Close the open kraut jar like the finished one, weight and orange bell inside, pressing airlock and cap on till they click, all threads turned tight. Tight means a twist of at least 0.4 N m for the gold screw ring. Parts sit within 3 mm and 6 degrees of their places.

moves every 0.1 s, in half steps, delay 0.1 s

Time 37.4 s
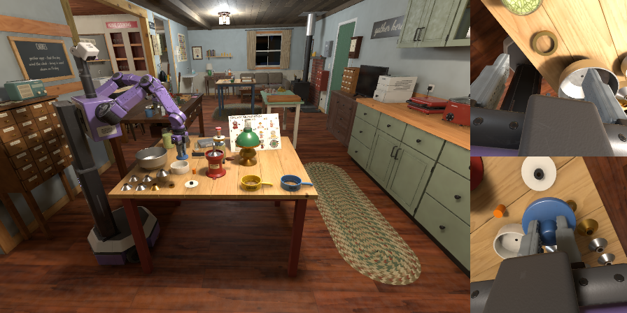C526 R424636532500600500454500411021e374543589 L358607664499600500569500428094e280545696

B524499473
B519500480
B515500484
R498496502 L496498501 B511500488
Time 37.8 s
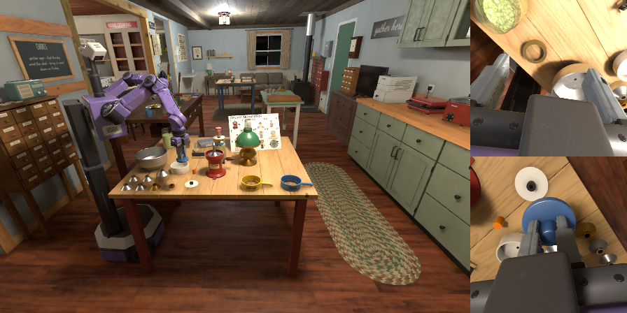C526 R425636526500600500447500415021e381543586 L371607662499600500563500422094e296545701

R498498502 B507500491
hold
hold
hold
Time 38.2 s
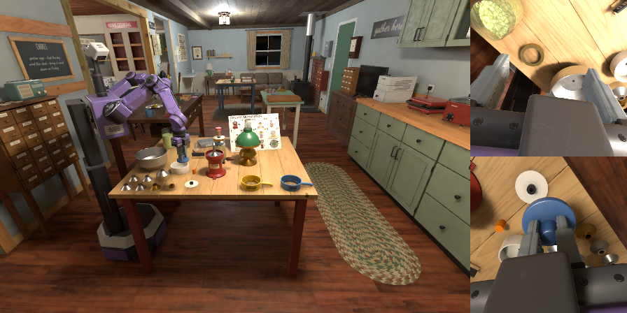C526 R426636525500600500445500416021e383543586 L374607662499600500561500421094e301545702

hold
hold
hold
hold
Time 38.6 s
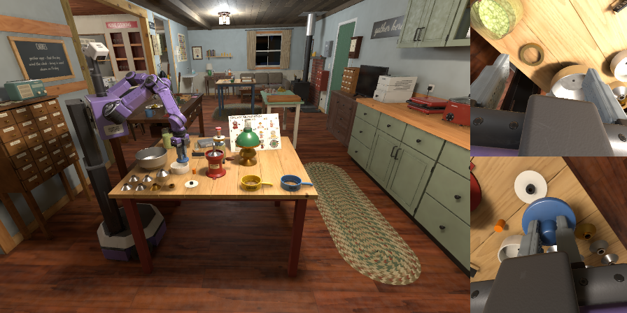C526 R426636524500600500445500416021e383543586 L374607662500600500561500421094e301545702

hold
hold
Re497494494
Re490480481
Re483466464
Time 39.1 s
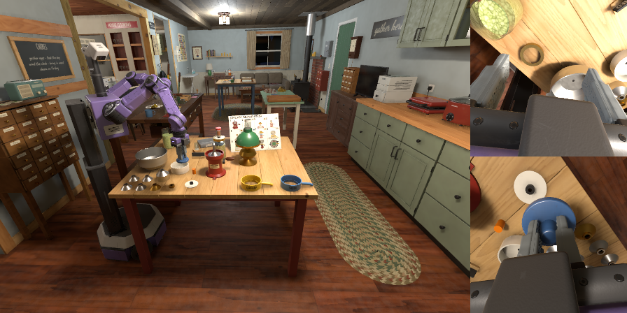C526 R426636524500600500445500416021e383543585 L374607662500600500561500421094e301545702

Re479458453
R494498509500498500500e471454454 L491496506
R484500537500490500500e466454482 L469490520
R472502570500484500500 L440484539
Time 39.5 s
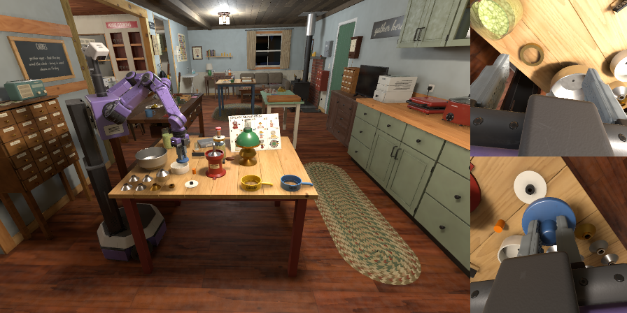C526 R426636524500600500445500416021e380537580 L374607662500600500561500421094e301545702

R459500607500476500500 L409474559
R449498631500470500500 L388468575
R443496645500466500500 L375464582
R442496647500466500500e424468585 L369462585
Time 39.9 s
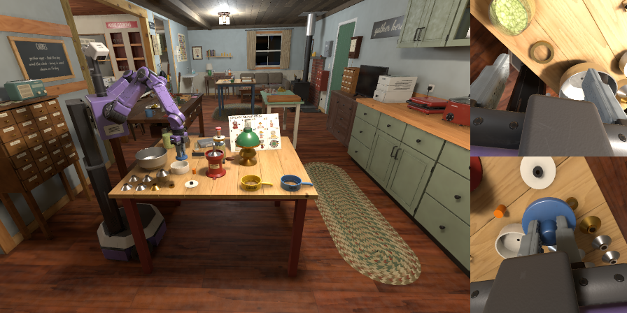C526 R421637537500600500454500411021e373531584 L364604669500600500561500421094e291541711

R443496647500466500500e420474584 L369460583
R445494646500466500500e413480581 L369458583
R448490648502466502500e408482576 L371458585
R450484649502466502500e405482560 L370460587
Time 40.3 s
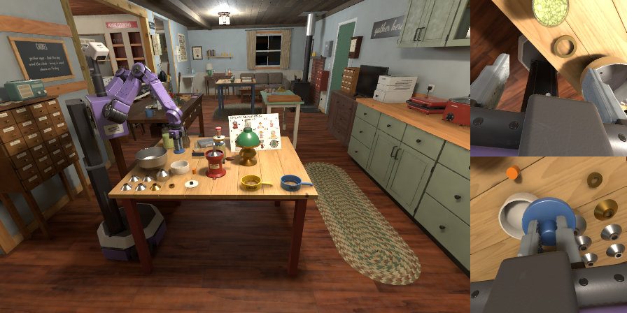C526 R412636559500600499471499404021e361526597 L344598681501600500561499421094e271539722

R452480649502466502500e406474533 L368466587
R452476649502466502500e410466506 L367480585
R454474649502466500500e418462485 L368498581
R454472649502464500500e430464472 L381518573
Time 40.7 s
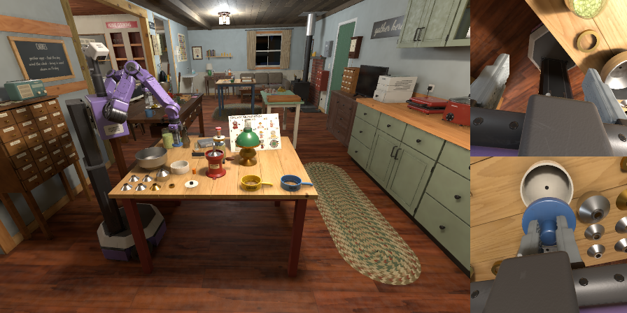C526 R405634582500600499488499401021e347523605 L324593694501600499561499421094e248542728

R456472650502464500500e445468465 L407540556
R454474651500464500500e461474462 L437548536
R452478651502466500500e477478464 L467538518
R448484650502466502500e492484467 L485522509
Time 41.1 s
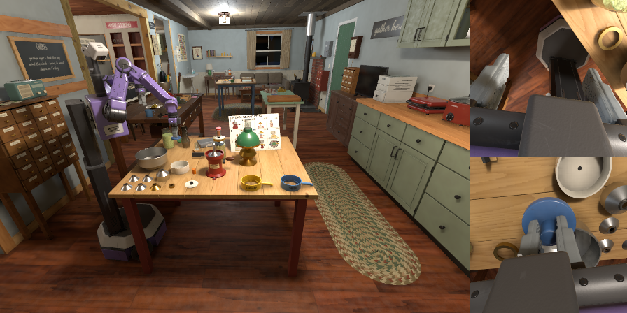C526 R397630604500600499507499400021e337518601 L309597704501600499561499421094e230552731

R444488651502466502500e507490472
R440494649502466502500e516498487
R436500648502466500500e524504498
R431506647502466500500e532510508
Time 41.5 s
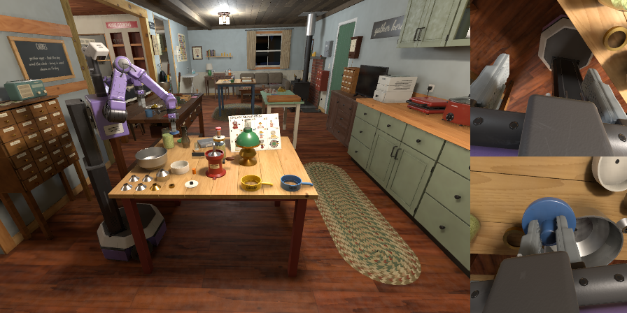C526 R389628626500600499525499403021e336516597 L307600705500600500561500421094e228555731

R429510645502466502500e537518522
R427514644504466501500e542524529
R426518642504466501500e542532541
R425520636504466501500e543538545
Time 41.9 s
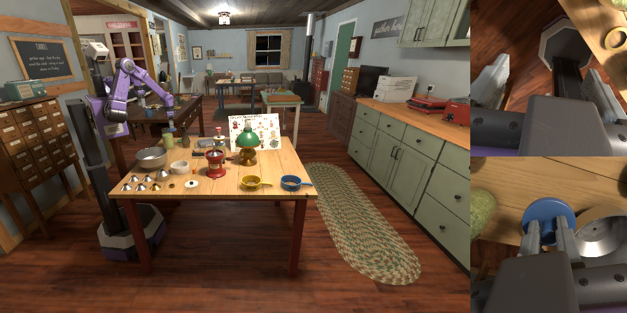C526 R379630648501600499542498409021e340518600 L307600705500600500561500421094e228554731

R431520622502470502500e535540548
R443518600502476502500e528538542
R463512564e520526529
R482506534
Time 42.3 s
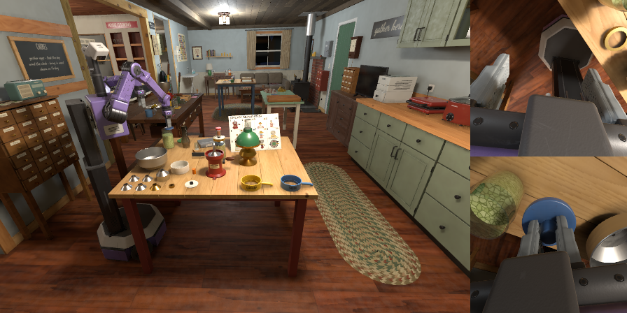C526 R368633666500600499556499417021e345524607 L307600705500600500561500421094e228555731

hold
hold
hold
hold
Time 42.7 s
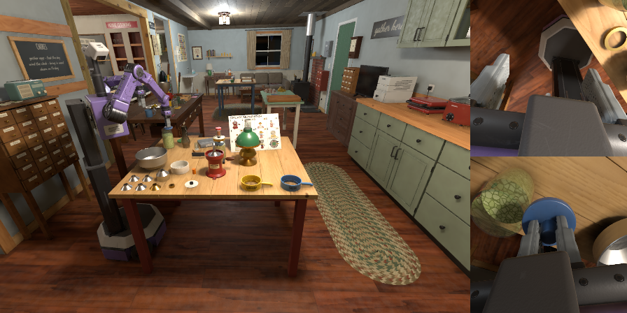C526 R366634671500600500559500419021e346525609 L307600705500600500561500421094e228554731

R486500525e508510509
R473502550e511522524
R456508579e518540541
R446516593e522554551
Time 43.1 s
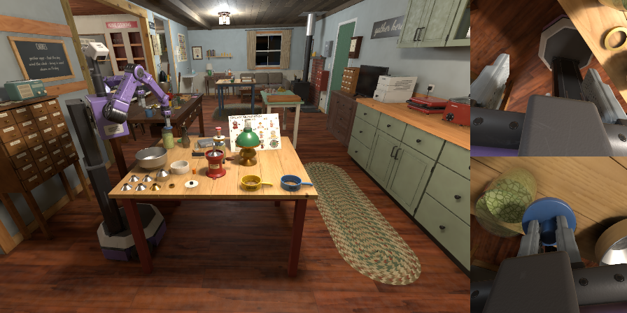C526 R364634673500600500559500419021e347527610 L307600705500600500561500421094e228555731

R450526584e527558548
R463536562e530554539
R480554534e538552530
R491570516e537552526
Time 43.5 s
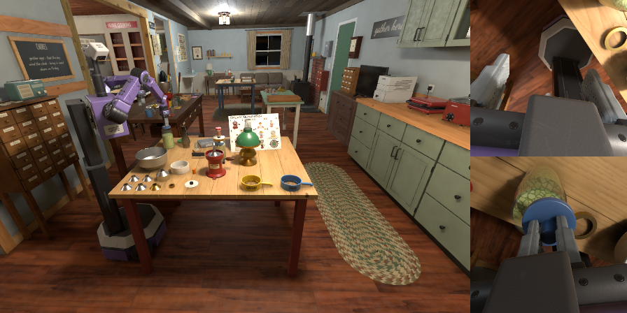C526 R357637686500600499559499419021e351535618 L307600705500600500561500421094e228555731

R497580505e537554522
R498578502e532552521
R500556500e523536512
R500532500e514522508
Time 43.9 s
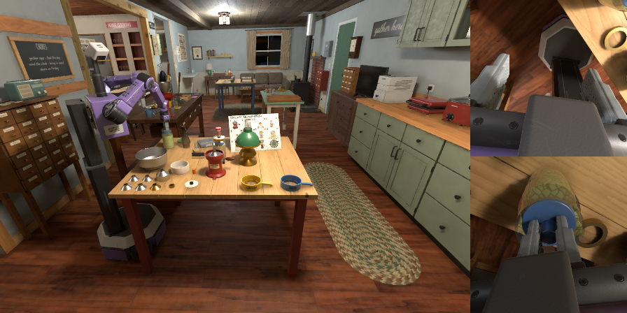C526 R356649688500600500559500419021e356543621 L307600705500600500561500421094e228555731

hold
R500502498
hold
hold
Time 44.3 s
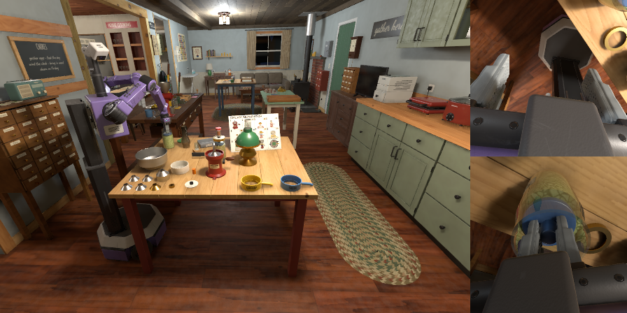C526 R356653688500600500559500419021e358546622 L307600705500600500561500421094e228555731

R500500500500498500510
R500500500500498500509
hold
R500500498500500500500
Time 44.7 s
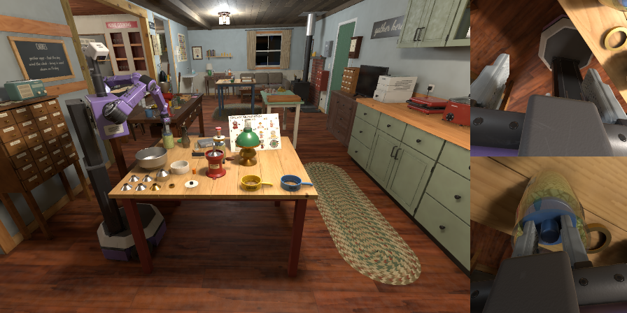C526 R356653688500600500559500419031e358546622 L307600705500600500561500421094e228555731

R500496498
R500474500
R500446500
R503420495500504500500
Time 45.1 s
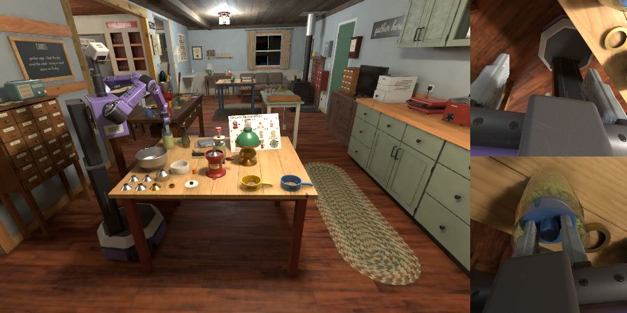C526 R356651688500600500559500419030e358545622 L307600705500600500561500421094e228555731

R507406484500508500500
R519410460500514500500
R534422431500518500532e512436423
R549444400500524500500e520436407
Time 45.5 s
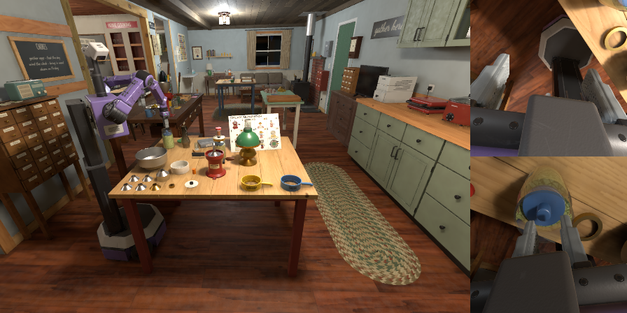C526 R357638685500600500556500417030e357538617 L307600705500600500561500421094e228555731

R561464377500528500540e524442398
R569484363498530500532
R569498357498530500500
R569512357498530500500
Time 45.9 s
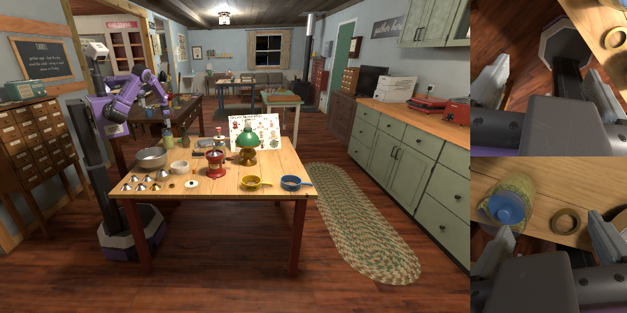C526 R366632667500600501543501410094e360528602 L307600705500600500561500421094e228555731

R569520357498530500500e518476407
R569528357498530500500e518484411
R569532357498530500500e519490415
R570536359498530500500e516494420
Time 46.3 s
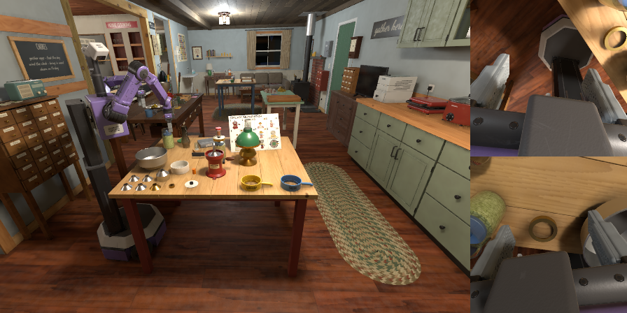C526 R377635646500600500529500404094e363524587 L307600705500600499561500421094e228555731

R570538359500532500500e515498424
R568540359500532500500e513502426
R568540359498532498500e513504428
R567540358498530498500e514508430
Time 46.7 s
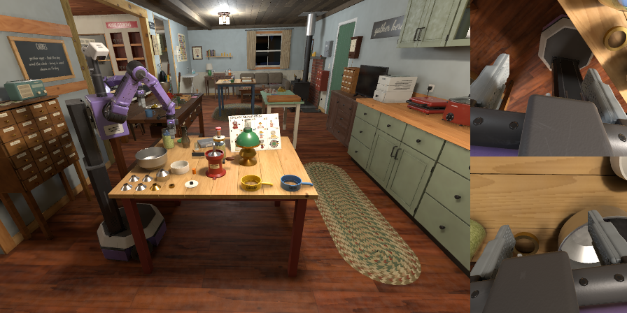C526 R388640625500600501513501401094e366523575 L307600705500600500561500421094e228555731

R567538358498530498500
R569538357498530500500
R567538358498530500500
R569536355498530498500e512522431
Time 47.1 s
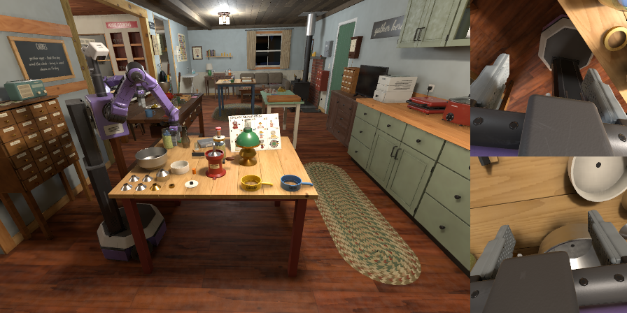C526 R398646604500600501497501400094e368524564 L307600705500600500561500421094e228555731

R567534356498530498500e509526429
R567534354498532498500e509530427
R567534354498532498500
R566534352498532498500
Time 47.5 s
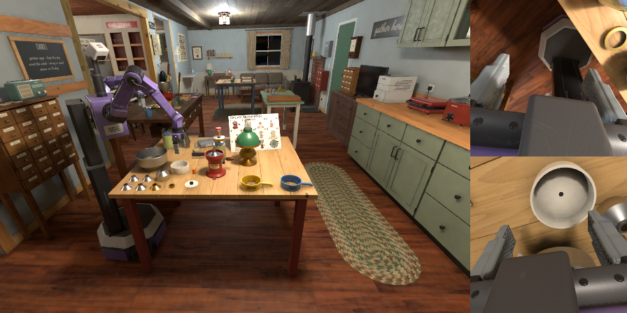C526 R408651583500600501481501402094e370528552 L307600705500600500561500421094e228555731

R567534354498530498500e512532457
R565536354498530498500e519534470
R565540354498530498500e524540473
R563548356498530498500e532548476
